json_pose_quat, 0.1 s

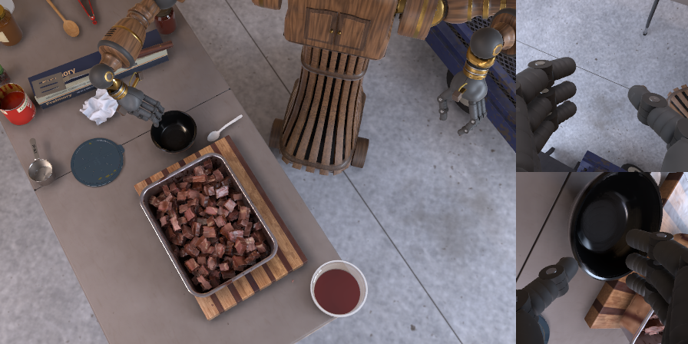R 459 -526 983, 4 53 -84, 6 84 54, 43, tips 0 -31 145, 23 30 147, 0 30 147, -23 30 146. L 415 371 1319, 50 -2 -87, -43 -87 -23, 47, tips 0 33 145, 23 -31 146, 0 -31 146, -23 -31 146. Camera 1275 69 2868, -35 -10 -93, -25 97 -1
{"right": {"position": [0.459, -0.526, 0.983], "rotation": [0.010, 0.036, 0.960, 0.279], "gripper": 0.043, "thumb": [0.000, -0.031, 0.145], "index": [0.023, 0.030, 0.147], "middle": [0.000, 0.030, 0.147], "ring": [-0.023, 0.030, 0.146]}, "left": {"position": [0.415, 0.371, 1.319], "rotation": [0.057, -0.935, 0.245, -0.251], "gripper": 0.047, "thumb": [0.000, 0.033, 0.145], "index": [0.023, -0.031, 0.146], "middle": [0.000, -0.031, 0.146], "ring": [-0.023, -0.031, 0.146]}}

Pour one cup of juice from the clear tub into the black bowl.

{"right": {"position": [0.456, -0.529, 0.979], "rotation": [0.010, 0.033, 0.961, 0.274], "gripper": 0.044, "thumb": [0.000, -0.032, 0.144]}}
